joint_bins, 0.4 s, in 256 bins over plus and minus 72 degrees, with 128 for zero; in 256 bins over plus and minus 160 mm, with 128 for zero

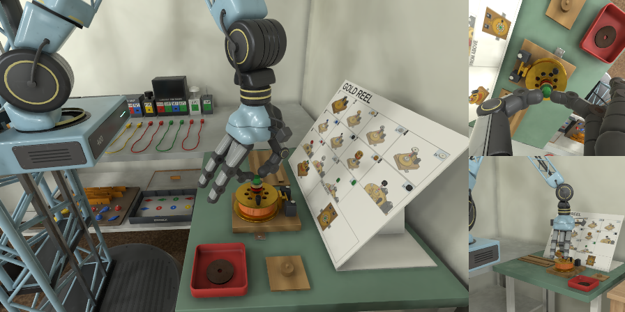R joints -20 33 -48 126 41 37 103, 540 -179 109, 1 -1 -100, -95 -32 0, 11, tips 0 -18 157, 30 117 163, 0 15 159, -30 118 163. Torso joints 486. Camera 444 -643 420, 9 88 -47, 99 -12 -4

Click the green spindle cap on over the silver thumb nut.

125 125 124 128 124 131 131 25 128 127 129 128 130 126 128 130 128 128 130 126 128
